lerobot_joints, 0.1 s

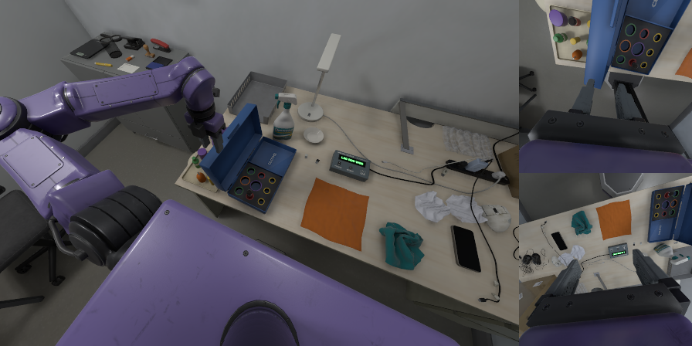R joints 155 42 61 81 66 155 150, 428 -264 629, 0 0 -100, 0 100 0, 94. L joints 150 82 36 132 65 113 10, 353 307 301, -8 -1 -100, 1 -100 1, 40. Torso joints 804. Base. Head 25 62. Camera 108 28 751, 43 20 -88, 42 -91 0
{"right_j1.pos": 155.2, "right_j2.pos": 42.3, "right_j3.pos": 61.2, "right_j4.pos": 81.2, "right_j5.pos": 66.5, "right_j6.pos": 155.4, "right_j7.pos": 150.2, "right_grip.pos": 100, "left_j1.pos": 150.0, "left_j2.pos": 82.4, "left_j3.pos": 35.8, "left_j4.pos": 132.3, "left_j5.pos": 65.4, "left_j6.pos": 113.1, "left_j7.pos": 9.6, "left_grip.pos": 43, "t1.pos": 804.3, "forward.pos": 0.0, "left.pos": 0.0, "turn_left.pos": 0.0, "pan.pos": 24.9, "tilt.pos": 62.0}

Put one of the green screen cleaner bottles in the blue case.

{"right_j1.pos": 155.2, "right_j2.pos": 42.3, "right_j3.pos": 61.2, "right_j4.pos": 81.2, "right_j5.pos": 66.4, "right_j6.pos": 155.4, "right_j7.pos": 150.2, "right_grip.pos": 100, "left_j1.pos": 153.8, "left_j2.pos": 92.9, "left_j3.pos": 33.3, "left_j4.pos": 125.4, "left_j5.pos": 49.6, "left_j6.pos": 129.0, "left_j7.pos": -10.2, "left_grip.pos": 43, "t1.pos": 804.3, "forward.pos": 0.0, "left.pos": 0.0, "turn_left.pos": 0.0, "pan.pos": 24.9, "tilt.pos": 62.0}
